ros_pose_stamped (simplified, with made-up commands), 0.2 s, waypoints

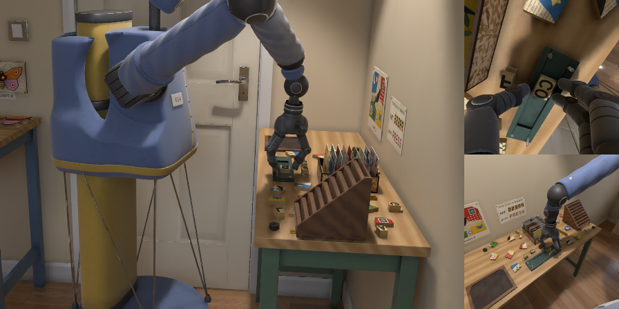R 544 -73 858, -7 5 -100, -84 -54 3, 44, tips 0 -32 177, 15 38 178, -15 30 179. Base. Camera 824 -1874 1414, -24 93 -28, 97 26 3
pose: {position: {x: 0.5437, y: -0.0729, z: 0.8577}, orientation: {x: -0.876, y: 0.480, z: 0.041, w: 0.006}}
gripper: {position: 0.0440}
thumb: {thumb_x: 0.0000, thumb_y: -0.0324, thumb_z: 0.1766}
index: {index_x: 0.0152, index_y: 0.0381, index_z: 0.1779}
middle: {middle_x: -0.0152, middle_y: 0.0301, middle_z: 0.1786}
base: {forward: 0.0000, left: 0.0000, turn_left: 0.000}

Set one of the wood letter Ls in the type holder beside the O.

pose: {position: {x: 0.5444, y: -0.0746, z: 0.8693}, orientation: {x: -0.876, y: 0.480, z: 0.041, w: 0.006}}
gripper: {position: 0.0417}
thumb: {thumb_x: 0.0000, thumb_y: -0.0320, thumb_z: 0.1765}
index: {index_x: 0.0152, index_y: 0.0331, index_z: 0.1779}
middle: {middle_x: -0.0152, middle_y: 0.0302, middle_z: 0.1785}
